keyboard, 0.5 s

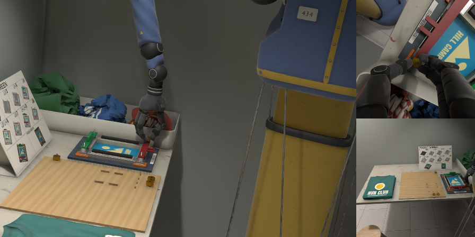R -12 729 2178, 0 100 0, -90 0 -44, 13, tips 0 -19 176, 15 17 178, -15 17 178. Camera 803, 4 28 96, 99 -15 0

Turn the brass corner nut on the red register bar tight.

> s1 e36 z7 thumb 0 -17 5 index 0 14 3 middle 0 12 3
